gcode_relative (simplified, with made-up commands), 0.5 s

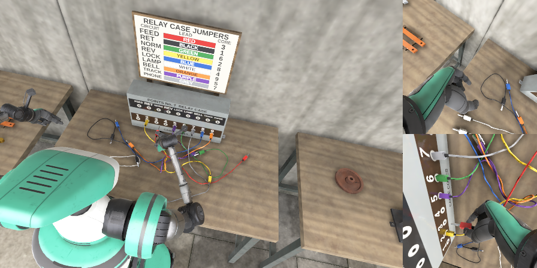R 553 -78 957, 64 70 -31, -6 -36 -93, 3, tips 15 34 124, 16 58 125, 7 45 63, -10 43 56, -22 42 51. L 468 387 1023, 22 -70 -68, -59 -65 47, 27, tips 15 -17 125, 15 -76 125, 7 -43 74, -10 -40 66, -21 -39 59. Base. Camera -198 -328 2055, 60 2 -80, 18 -98 11

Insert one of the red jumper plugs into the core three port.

T1 G91 G1 X28.1 Y26.3 Z-25.9 A2.2 B0.2 C-0.5 S0.0
T2 G91 G1 X0.0 Y0.0 Z0.0 A0.0 B0.0 C0.0 S27.6
